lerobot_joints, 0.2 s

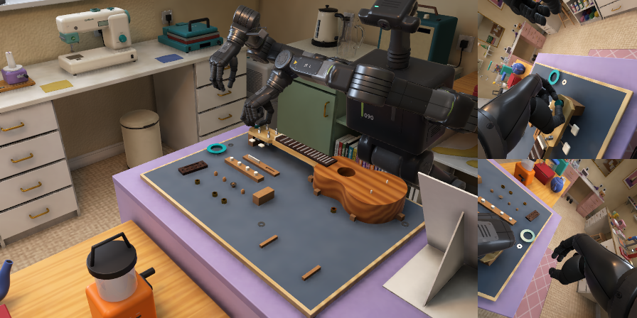R joints 125 81 -76 114 -91 92 -147, 423 -386 179, 0 0 -100, 100 0 0, 20, tips 15 29 125, 24 64 126, 6 64 125, -10 40 66, -21 39 60. L joints 123 -20 -92 80 74 -81 69, 413 -242 75, 10 18 -98, -86 50 0, 5, tips 18 -32 107, 18 -60 108, 6 -45 63, -10 -43 56, -22 -42 51. Torso joints 165. Base. Camera 1246 668 686, -55 -66 -51, -77 64 -1
{"right_j1.pos": 124.7, "right_j2.pos": 81.3, "right_j3.pos": -76.5, "right_j4.pos": 114.4, "right_j5.pos": -91.4, "right_j6.pos": 91.6, "right_j7.pos": -147.5, "right_grip.pos": 21, "right_thumb_x.pos": 15.0, "right_thumb_y.pos": 29.2, "right_thumb_z.pos": 124.5, "right_index_x.pos": 23.6, "right_index_y.pos": 63.8, "right_index_z.pos": 125.5, "right_middle_x.pos": 6.3, "right_middle_y.pos": 64.3, "right_middle_z.pos": 125.2, "right_ring_x.pos": -10.0, "right_ring_y.pos": 40.2, "right_ring_z.pos": 66.3, "right_little_x.pos": -21.0, "right_little_y.pos": 38.9, "right_little_z.pos": 59.5, "left_j1.pos": 123.0, "left_j2.pos": -19.5, "left_j3.pos": -92.4, "left_j4.pos": 79.6, "left_j5.pos": 74.1, "left_j6.pos": -80.7, "left_j7.pos": 68.7, "left_grip.pos": 5, "left_thumb_x.pos": 17.5, "left_thumb_y.pos": -32.4, "left_thumb_z.pos": 106.6, "left_index_x.pos": 18.0, "left_index_y.pos": -59.7, "left_index_z.pos": 108.3, "left_middle_x.pos": 6.5, "left_middle_y.pos": -44.9, "left_middle_z.pos": 62.5, "left_ring_x.pos": -10.1, "left_ring_y.pos": -43.3, "left_ring_z.pos": 55.9, "left_little_x.pos": -21.6, "left_little_y.pos": -41.9, "left_little_z.pos": 51.0, "t1.pos": 164.8, "forward.pos": 0.0, "left.pos": 0.0, "turn_left.pos": 0.0}

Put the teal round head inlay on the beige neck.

{"right_j1.pos": 124.7, "right_j2.pos": 81.3, "right_j3.pos": -76.5, "right_j4.pos": 114.4, "right_j5.pos": -91.4, "right_j6.pos": 91.6, "right_j7.pos": -147.5, "right_grip.pos": 20, "right_thumb_x.pos": 14.9, "right_thumb_y.pos": 29.4, "right_thumb_z.pos": 124.5, "right_index_x.pos": 23.6, "right_index_y.pos": 64.0, "right_index_z.pos": 125.6, "right_middle_x.pos": 6.3, "right_middle_y.pos": 64.0, "right_middle_z.pos": 125.4, "right_ring_x.pos": -10.1, "right_ring_y.pos": 39.9, "right_ring_z.pos": 66.1, "right_little_x.pos": -20.5, "right_little_y.pos": 38.7, "right_little_z.pos": 59.3, "left_j1.pos": 122.6, "left_j2.pos": -19.4, "left_j3.pos": -92.3, "left_j4.pos": 79.7, "left_j5.pos": 74.0, "left_j6.pos": -80.4, "left_j7.pos": 69.0, "left_grip.pos": 0, "left_thumb_x.pos": 17.8, "left_thumb_y.pos": -38.5, "left_thumb_z.pos": 104.1, "left_index_x.pos": 19.0, "left_index_y.pos": -51.9, "left_index_z.pos": 104.2, "left_middle_x.pos": 6.5, "left_middle_y.pos": -44.9, "left_middle_z.pos": 62.5, "left_ring_x.pos": -10.2, "left_ring_y.pos": -43.6, "left_ring_z.pos": 55.6, "left_little_x.pos": -21.2, "left_little_y.pos": -41.9, "left_little_z.pos": 51.0, "t1.pos": 164.8, "forward.pos": 0.1, "left.pos": 0.0, "turn_left.pos": 0.0}
